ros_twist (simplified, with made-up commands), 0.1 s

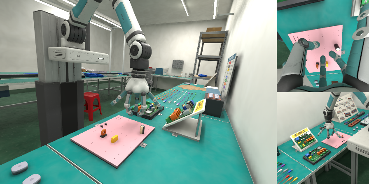R 599 -76 74, 0 1 -100, 45 -89 -1, 38, tips 0 -27 146, 113 -36 129, 16 22 146, -16 22 147, -112 -36 130. Base. Camera 850 -523 275, -47 86 -22, 86 50 9

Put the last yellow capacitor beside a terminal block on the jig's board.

twist: {linear: {x: -0.002, y: -0.243, z: -0.019}, angular: {x: 0.03, y: 0.01, z: -0.82}}
gripper: {position: 0.039}
thumb: {thumb_x: 0.000, thumb_y: 0.000, thumb_z: 0.000}
index: {index_x: 0.000, index_y: 0.000, index_z: 0.000}
middle: {middle_x: 0.000, middle_y: 0.000, middle_z: 0.000}
ring: {ring_x: 0.000, ring_y: 0.000, ring_z: 0.000}
little: {little_x: 0.000, little_y: 0.000, little_z: 0.000}
cmd_vel: {linear: {x: 0.000, y: 0.000}, angular: {z: 0.00}}
